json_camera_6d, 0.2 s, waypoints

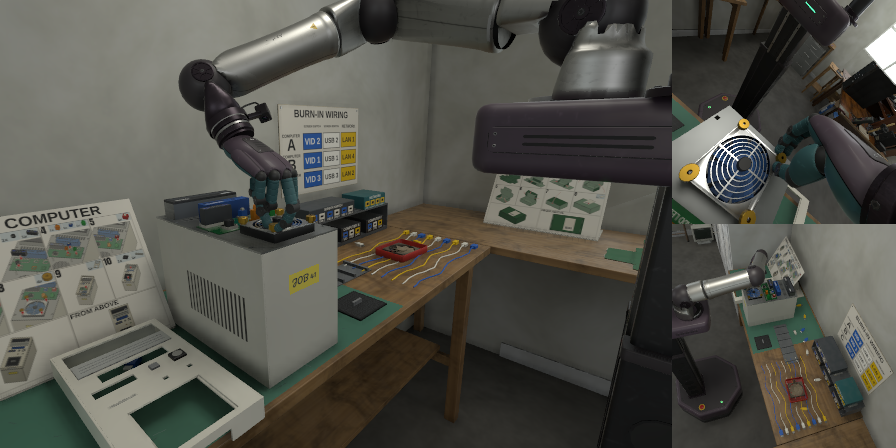R -96 -4 578, 1 96 26, 86 13 -49, 13, tips 15 31 125, 23 56 124, 6 61 125, -10 43 56, -22 42 51. Base. Camera 422, 0 -97 -26
{"arm": {"position": [-0.096, -0.004, 0.578], "rotation": [0.503, -0.230, 0.833, 0.864, 0.127, -0.486], "gripper": 0.013, "thumb": [0.015, 0.031, 0.125], "index": [0.023, 0.056, 0.124], "middle": [0.006, 0.061, 0.125], "ring": [-0.010, 0.043, 0.056], "little": [-0.022, 0.042, 0.051]}, "base": [0.000, 0.000, 0.000]}

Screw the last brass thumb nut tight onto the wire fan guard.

{"arm": {"position": [-0.099, -0.005, 0.575], "rotation": [-0.041, -0.272, 0.962, 0.999, -0.014, 0.038], "gripper": 0.023, "thumb": [0.015, 0.028, 0.125], "index": [0.023, 0.067, 0.125], "middle": [0.006, 0.065, 0.125], "ring": [-0.010, 0.042, 0.059], "little": [-0.022, 0.041, 0.054]}, "base": [0.000, 0.000, 0.000]}
